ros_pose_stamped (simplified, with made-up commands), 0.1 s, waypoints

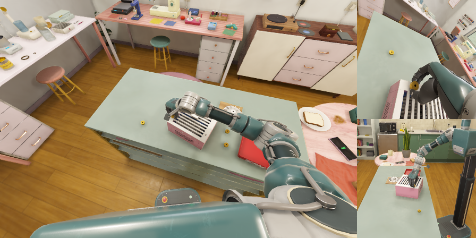R 520 -10 133, 1 0 -100, 83 56 0, 19, tips 15 27 124, 24 61 126, 7 60 125, -10 40 60, -21 40 54. Base. Head -5 58. Camera 123 -10 728, 53 -4 -85, -9 -100 0
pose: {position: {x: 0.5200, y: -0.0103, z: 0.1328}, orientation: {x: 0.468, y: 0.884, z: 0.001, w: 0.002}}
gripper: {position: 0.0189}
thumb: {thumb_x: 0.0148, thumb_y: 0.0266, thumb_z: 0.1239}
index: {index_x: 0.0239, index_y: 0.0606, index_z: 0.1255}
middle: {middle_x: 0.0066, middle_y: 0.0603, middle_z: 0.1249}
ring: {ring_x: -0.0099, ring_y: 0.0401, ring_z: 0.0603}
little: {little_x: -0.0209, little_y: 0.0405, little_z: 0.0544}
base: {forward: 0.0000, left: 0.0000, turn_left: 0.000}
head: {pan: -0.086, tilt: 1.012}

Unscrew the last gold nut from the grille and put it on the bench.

pose: {position: {x: 0.5182, y: -0.0081, z: 0.1328}, orientation: {x: 0.287, y: 0.958, z: 0.006, w: -0.001}}
gripper: {position: 0.0044}
thumb: {thumb_x: 0.0154, thumb_y: 0.0350, thumb_z: 0.1219}
index: {index_x: 0.0228, index_y: 0.0532, index_z: 0.1235}
middle: {middle_x: 0.0065, middle_y: 0.0557, middle_z: 0.1230}
ring: {ring_x: -0.0100, ring_y: 0.0405, ring_z: 0.0577}
little: {little_x: -0.0210, little_y: 0.0404, little_z: 0.0524}
base: {forward: 0.0000, left: 0.0001, turn_left: 0.000}
head: {pan: -0.084, tilt: 1.009}
